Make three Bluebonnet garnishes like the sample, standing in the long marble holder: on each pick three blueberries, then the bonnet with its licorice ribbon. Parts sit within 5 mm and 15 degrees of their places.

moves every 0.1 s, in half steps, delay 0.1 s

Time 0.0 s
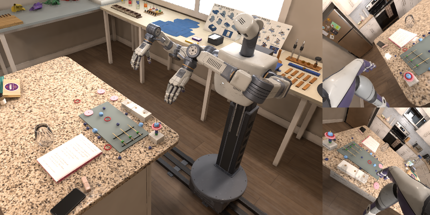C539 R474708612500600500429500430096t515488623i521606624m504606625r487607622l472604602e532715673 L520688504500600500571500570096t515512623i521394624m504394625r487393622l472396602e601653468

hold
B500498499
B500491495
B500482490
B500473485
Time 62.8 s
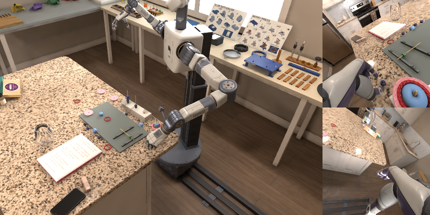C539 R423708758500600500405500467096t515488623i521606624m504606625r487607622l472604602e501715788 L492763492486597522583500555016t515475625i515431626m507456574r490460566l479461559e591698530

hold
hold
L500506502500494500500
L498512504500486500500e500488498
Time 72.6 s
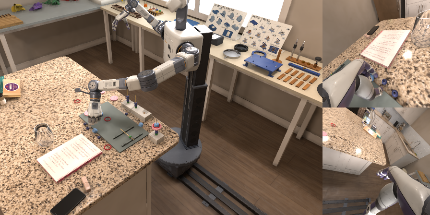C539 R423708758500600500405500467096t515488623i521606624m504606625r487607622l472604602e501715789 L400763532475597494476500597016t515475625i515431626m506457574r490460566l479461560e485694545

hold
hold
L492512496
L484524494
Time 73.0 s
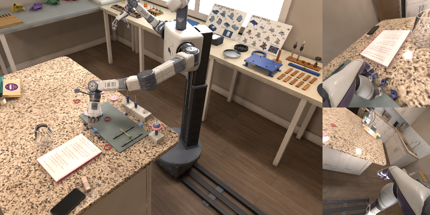C539 R423708758500600500405500467096t515488623i521606624m504606625r487607622l472604602e501715788 L400763532475597494476500597016t515475625i515431626m506457574r490460566l479461560e484695546

L484532496
L488526498t500494500i500506500
L496516498
L500508500t500494500i500507500
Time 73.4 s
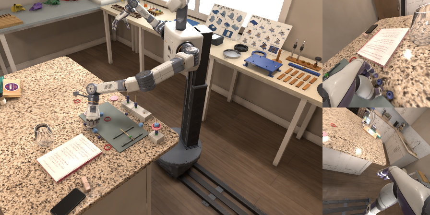C539 R423708758500600500405500467096t515488623i521606624m504606625r487607622l472604602e501715788 L397768531475597494476500597014t515474625i515432626m506457574r490460566l479461560e482698549

L500502500t500495500i500507500
Lt500495500i501507500
Lt500498499i500503499
Lt501493498i501507498m500500499r500500499l500499499
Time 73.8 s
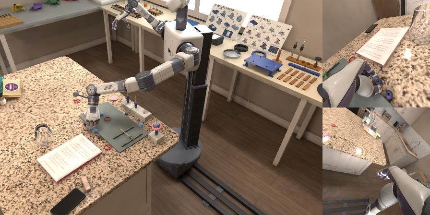C539 R423708758500600500405500467096t515488623i521606624m504606625r487607622l472604602e501715788 L397769531475597494476500597005t515469625i515440627m506457574r490460566l479461560e482698549

Li501507497m500500497r500500497l501500497
Lt501492498i501508498l501500497
L500498500i501507498m500500497r500500497l501500497
L500480500m500500497r500500497
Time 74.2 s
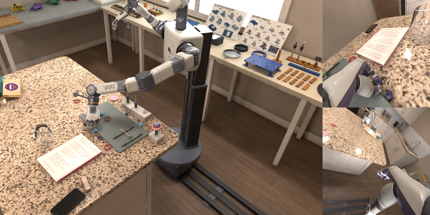C539 R423708758500600500405500467096t515488623i521606624m504606625r487607622l472604602e501715788 L397769531475597494476500597005t515469625i516441626m506457571r490460563l479461557e482698549

L504458502
L520432512m500500497r500499498l500499498
L540422524
L562420536
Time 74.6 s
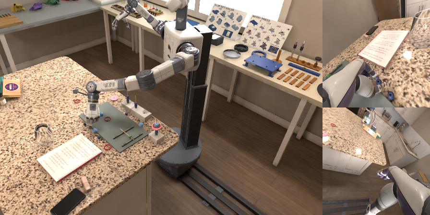C539 R423708758500600500405500467096t515488623i521606624m504606625r487607622l472604602e501715789 L398762532475597493476500597005t515468625i516441626m506456568r490460561l479460555e483694547

L576428544
L584438551
L588446553
L592452555
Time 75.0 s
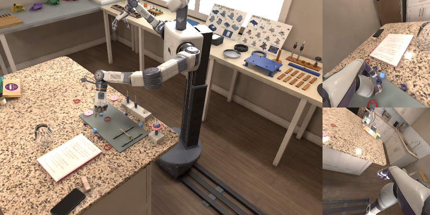C539 R423708758500600500405500467096t515488623i521606624m504606625r487607622l472604602e501715788 L411748540474596493476500597005t515468625i516441626m506456567r490459560l479460554e493686537

L592458557e542472470
L594462557e536454478
L594466557e528436488
L596468559e524422496
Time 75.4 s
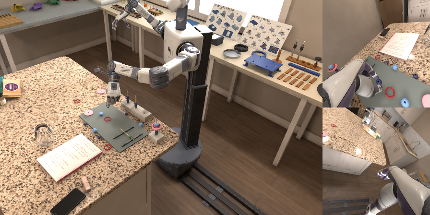C539 R423708758500600500405500467096t515488623i521606624m504606625r487607622l472604602e501715788 L429739551474596493476500597005t515468625i516441626m506456567r490459560l479460554e501679532

L598470561e520416506
L598474561e516418512
L598478559e514434512
L590484555e506446516
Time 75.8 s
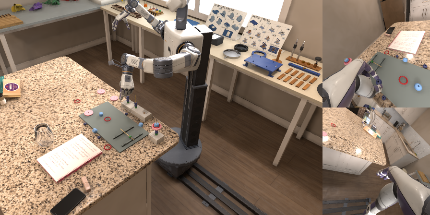C539 R423708758500600500405500467096t515488623i521606624m504606625r487607622l472604602e501715788 L447733562474596493476500597005t515468625i516441626m506456567r490459560l479460554e505664532

L580492546e502458516
L562496536
L542502526
L520502514
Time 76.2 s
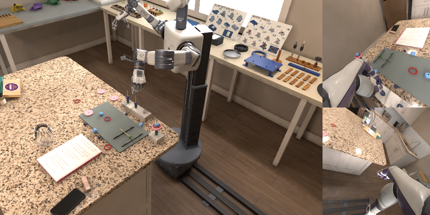C539 R423708758500600500405500467096t515488623i521606624m504606625r487607622l472604602e501715788 L463731571474596493476500597005t515468625i516441626m506456567r490459560l479460554e506656534

hold
hold
L500500500
hold
L502506500
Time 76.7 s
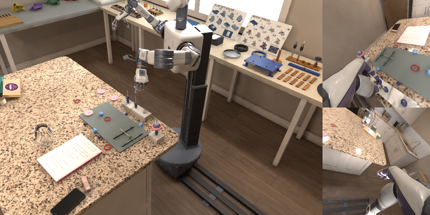C539 R423708758500600500405500467096t515488623i521606624m504606625r487607622l472604602e501715788 L465731573475597494476500597005t515468625i516441626m506456567r490459560l479460554e506656535

L502518498502500502500
L500530498
L500536498
L500546500
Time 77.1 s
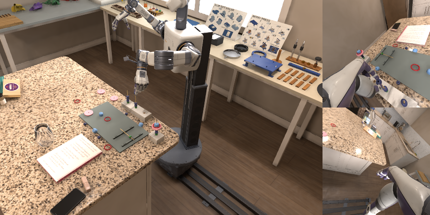C539 R423708758500600500405500467096t515488623i521606624m504606625r487607622l472604602e501715788 L466734573474596494476499597005t515468625i516441626m506456567r490459560l479460554e505658534

L500558500
L500562502
L500552500
L500534500t500496499i500504499e488514502
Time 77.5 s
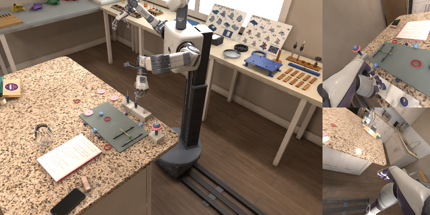C539 R423708758500600500405500467096t515488623i521606624m504606625r487607622l472604602e501715788 L466744573474596494476499597005t515468625i516441626m506456567r490459560l479460554e501664535

L500518500t501500500i500501500e494504500
Lt500502500i500498500e496500502
Lt500504500i500496500
L500500500t499507499i499491499m500500502r500500502l500500501
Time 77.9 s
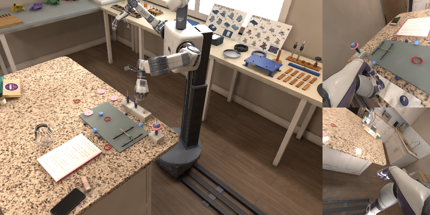C539 R423708758500600500405500467096t515488623i521606624m504606625r487607622l472604602e501715788 L466749573474596494476499597007t516470625i515440626m506456567r490459560l479460554e499666535

Lt499505499i499493499m500501503r500501503l500500502
Lt500501500i500496500m500501504
L500496500m500501503r500501503l500500502
L500474500i500501500m500500502r500500502
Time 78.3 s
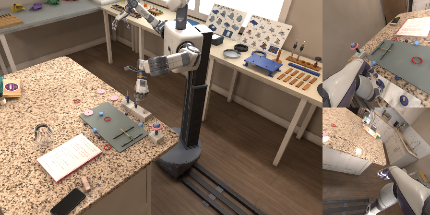C539 R423708758500600500405500467096t515488623i521606624m504606625r487607622l472604602e501715788 L466749573474596494476499597015t515475624i515432625m507457570r490460562l478460556e499666535

L500450500t500498500i500503499m500499503r500500503l501501503
L500432500t500499500i500502500m500499502l500500502
L500430496l500500501
L494452474m500499501l500501501
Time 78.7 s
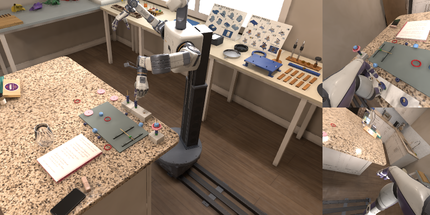C539 R423708758500600500405500467096t515488623i521606624m504606625r487607622l472604602e501715788 L466741573474596494476499597013t515473624i515433625m507457573r490460566l479460559e502662534

L486478448l500501501
L478506420e560510464
L475522404e562516464
L477528410498506492500
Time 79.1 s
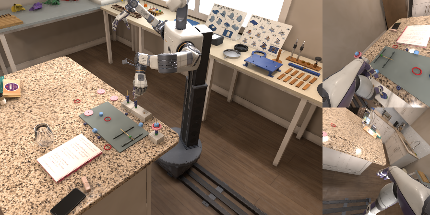C539 R423708758500600500405500467096t515488623i521606624m504606625r487607622l472604602e501715788 L463735565474596495476499597013t515473624i515433626m507456574r490460566l478461560e512660530

L480524428494514484500
L482520444492522476500
L484518454490524472500
L486518460490524470500
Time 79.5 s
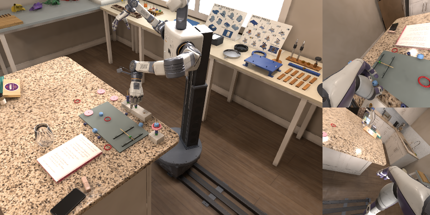C539 R423708758500600500405500467096t515488623i521606624m504606625r487607622l472604602e501715788 L460740550483598494484503599013t515473624i515433626m507456574r490460566l478461560e519662526

L486518462490526470500
L488516464490526470500e488508502
L490516466490526470500e488518500
L490516470490526470500e486516502
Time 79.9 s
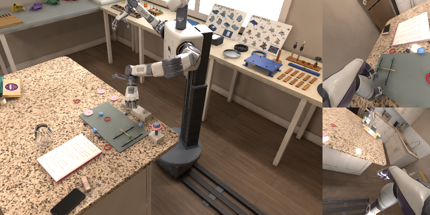C539 R423708758500600500405500467096t515488623i521606624m504606625r487607622l472604602e501715788 L458744542502599489502511599013t515473624i515433626m507456574r490460566l478461560e517663527

L490516470490526470500e482510506
L490516472490526470500e484512504
L490516472490526470500e486518502
L492518472490526470500e486518502
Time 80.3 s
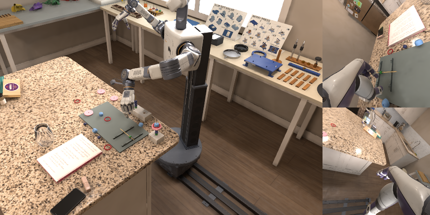C539 R423708758500600500405500467096t515488623i521606624m504606625r487607622l472604602e501715788 L457747535520596481522514597013t515473624i515433626m507456574r490460566l478461560e514665527

L492518470490526470500e486520502
L494520470490526470500e486522502
L494522470490526470500e490522500
L494522470490526470500e488522502
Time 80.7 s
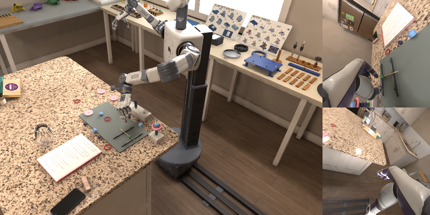C539 R423708758500600500405500467096t515488623i521606624m504606625r487607622l472604602e501715788 L456750529535589471541513590013t515473625i515433626m507456574r490460566l478461560e511669527

L496524470490524470500e490528500
L496526468490526472500e492524500
L498528468490526472500e496524498
L502530468492524472500e500528496
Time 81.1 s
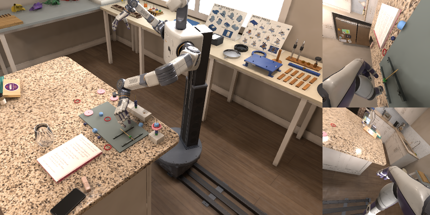C539 R423708758500600500405500467096t515488623i521606624m504606625r487607622l472604602e501715788 L456754523547578459558508581013t515473624i515433626m507456574r490460566l478461560e509674527

L506532470492520476500
L508528476494516482500
L508522484496512488500e502516498
L504512492498506494500e506512496
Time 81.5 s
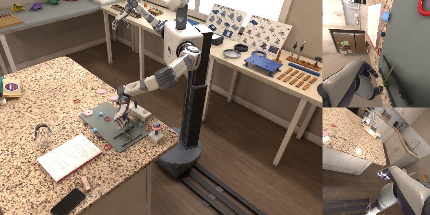C539 R423708758500600500405500467096t515488623i521606624m504606625r487607622l472604602e501715788 L457760517552568448570501572013t515473624i515433626m507456574r490460566l478461560e509678527

Le506510496
hold
hold
hold
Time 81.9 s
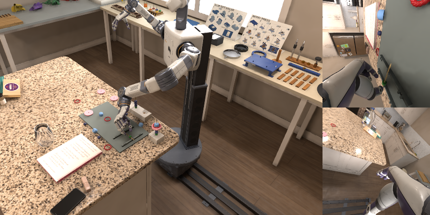C539 R423708758500600500405500467096t515488623i521606624m504606625r487607622l472604602e501715788 L457761516553566446572500570013t515473624i515433626m507456574r490460566l478461560e509680526

L506516494
L514528486
L518532482
L516522484t500495500i500506500e514520492
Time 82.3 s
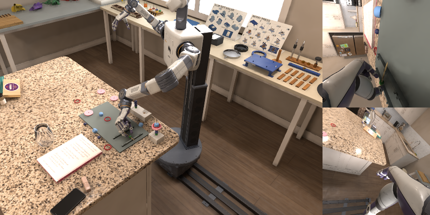C539 R423708758500600500405500467096t515488623i521606624m504606625r487607622l472604602e501715788 L459764514553566446572500570013t515473624i515433626m507456574r490460566l478461560e510681526

L510514490
Lt500495500i500507500
L500502498t500495500i501507500
Lt500495500
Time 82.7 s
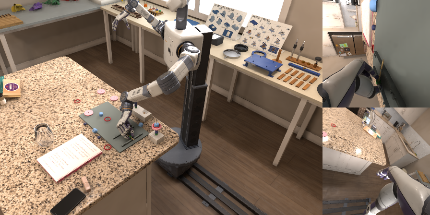C539 R423708758500600500405500467096t515488623i521606624m504606625r487607622l472604602e501715788 L461767512553566446572500570005t515469625i515440626m507456574r490460566l478461560e512684525

Lt501497499i501505498
Lt501494498i501507497m500500497r500500498l501499498
Lr500500497
L500494500m500500497r500500497l501500497
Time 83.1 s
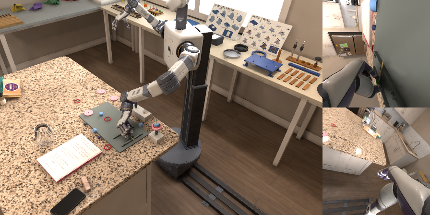C539 R423708758500600500405500467096t515488623i521606624m504606625r487607622l472604602e501715788 L461767512553566446572500570004t515468625i516441626m507456573r490460565l479461558e512684525

L500480502m500500497r500500497l500500498
L502466504504500504500
L506456510512502508500m500500497r500499498l500500498
L510450518522504514500
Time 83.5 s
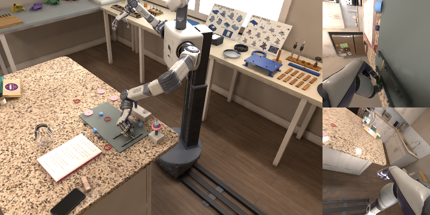C539 R423708758500600500405500467096t515488623i521606624m504606625r487607622l472604602e501715788 L461763513552567447572500570004t515468625i516441626m507456569r490460562l479460556e514682524

L516452528528504520500
L520456534532504524500m500500498r499499498l500499499
L522464538534504524500
L520470538534506524500
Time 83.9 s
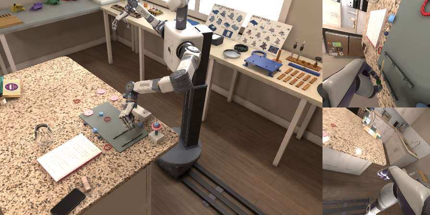C539 R423708758500600500405500467096t515488623i521606624m504606625r487607622l472604602e501715788 L463754519540582460574497567004t515468625i516441626m507456567r490459560l478460554e528678520

L520478536534506524500
L520480534534506524500
L520482534534504522500
L520484534534504524500
